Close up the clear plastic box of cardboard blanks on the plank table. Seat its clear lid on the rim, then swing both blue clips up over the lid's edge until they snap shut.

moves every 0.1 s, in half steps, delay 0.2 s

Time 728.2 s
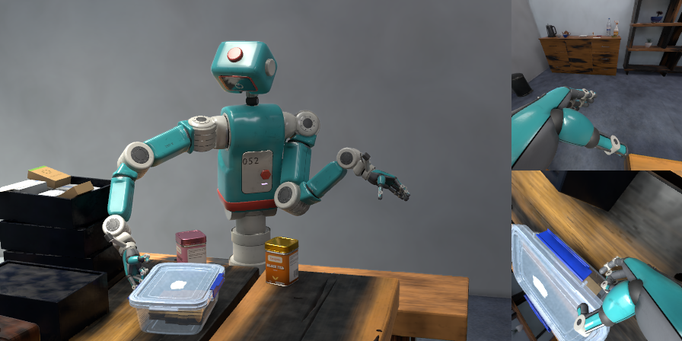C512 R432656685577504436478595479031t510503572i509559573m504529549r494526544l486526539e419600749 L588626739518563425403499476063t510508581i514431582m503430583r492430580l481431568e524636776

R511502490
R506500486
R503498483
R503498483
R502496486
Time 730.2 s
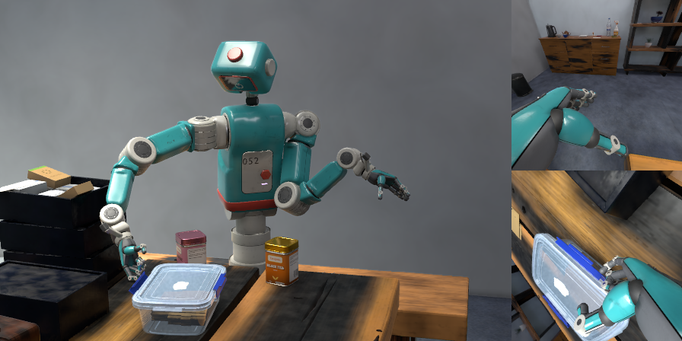C512 R431648678577504436478596480031t510503572i510558572m504529549r494526544l486526539e421597746 L588626739518563425403499476063t510508581i514431582m503430583r492430580l481431568e524636776

hold
hold
R503496505
hold
hold
hold
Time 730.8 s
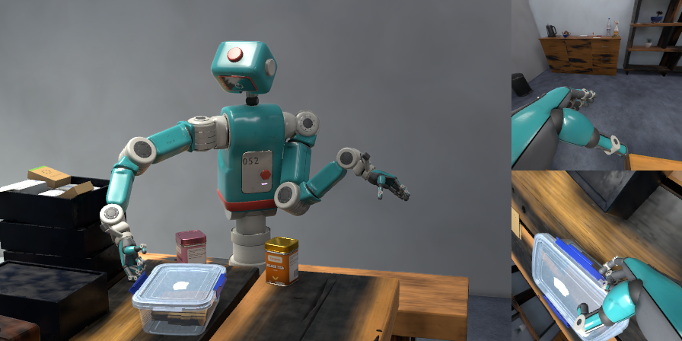C512 R431648678577504436478596480031t510503572i510558573m504529549r494526544l486526539e421596746 L588626739518563425403499476063t510508581i514431582m503430583r492430580l481431568e524636776

R504496503498502501500
R504494494496502505500
R503488480489506510500
R505478461480510519500
R506470445476516528500
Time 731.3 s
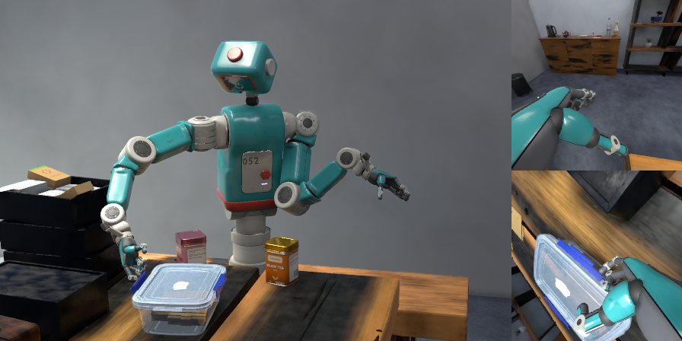C512 R431647677576504435476595478031t510503572i510559573m504529549r494526544l486526539e421596746 L588625739518563425403499476063t510508581i514431582m503430583r492430580l481431568e524636776

R507464436473520536500
R508458433476524541500
R510456436483530545500
R515458445493532548500e547488465
R522464460508532550500e552488465
